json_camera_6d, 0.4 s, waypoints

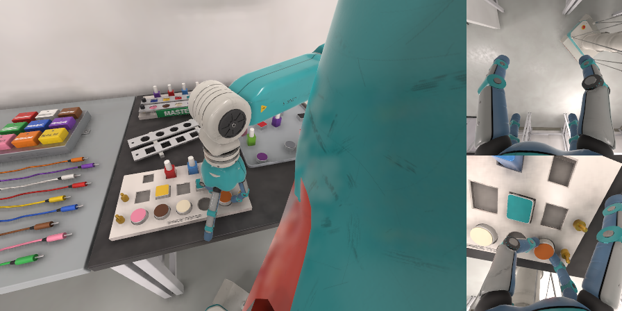R -18 90 404, 1 71 71, 96 20 -20, 25, tips 0 -19 122, 97 0 107, 0 19 122, -96 0 108. L -458 124 -339, 0 71 71, 50 -61 61, 126, tips 0 73 123, 73 0 123, 0 -73 123, -73 0 123. Base. Head -60 45. Camera 376, 0 -71 -71
{"right": {"position": [-0.018, 0.090, 0.404], "rotation": [0.283, -0.681, 0.675, 0.959, 0.197, -0.203], "gripper": 0.025, "thumb": [0.000, -0.019, 0.122], "index": [0.097, 0.000, 0.107], "middle": [0.000, 0.019, 0.122], "ring": [-0.096, 0.000, 0.108]}, "left": {"position": [-0.458, 0.124, -0.339], "rotation": [-0.866, -0.353, 0.354, 0.500, -0.612, 0.613], "gripper": 0.126, "thumb": [0.000, 0.073, 0.123], "index": [0.073, 0.000, 0.123], "middle": [0.000, -0.073, 0.123], "ring": [-0.073, 0.000, 0.123]}, "base": [0.000, 0.000, 0.000], "head": [-1.047, 0.784]}

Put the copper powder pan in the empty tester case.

{"right": {"position": [-0.018, 0.091, 0.405], "rotation": [0.282, -0.681, 0.676, 0.959, 0.197, -0.203], "gripper": 0.026, "thumb": [0.000, -0.021, 0.122], "index": [0.098, 0.000, 0.106], "middle": [0.000, 0.021, 0.122], "ring": [-0.097, 0.000, 0.108]}, "left": {"position": [-0.458, 0.124, -0.339], "rotation": [-0.866, -0.353, 0.355, 0.500, -0.612, 0.613], "gripper": 0.126, "thumb": [0.000, 0.073, 0.123], "index": [0.073, 0.000, 0.123], "middle": [0.000, -0.073, 0.123], "ring": [-0.073, 0.000, 0.123]}, "base": [0.000, 0.000, 0.000], "head": [-1.047, 0.784]}
